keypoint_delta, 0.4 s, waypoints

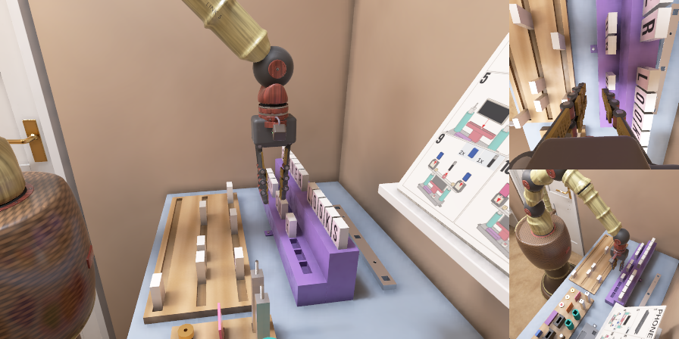R 38 325 659, 0 100 0, 99 0 13, 30. Base. Camera 1303, -1 38 93, 100 2 0

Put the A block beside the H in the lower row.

R349543470494499499503499500 B500500500
